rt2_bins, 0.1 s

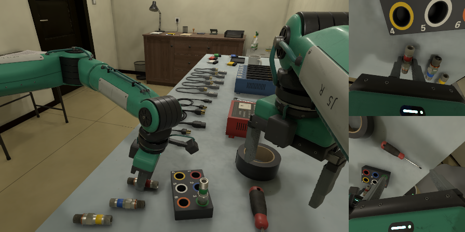R 650 -242 172, 0 0 -100, 0 -100 0, 110. L 514 19 16, -18 18 -97, -70 -72 -1, 24. Camera 351 -380 424, 49 74 -46, 84 -55 0

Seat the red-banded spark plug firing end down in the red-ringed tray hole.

0 128 128 128 128 128 128 0 129 127 138 125 123 130 255
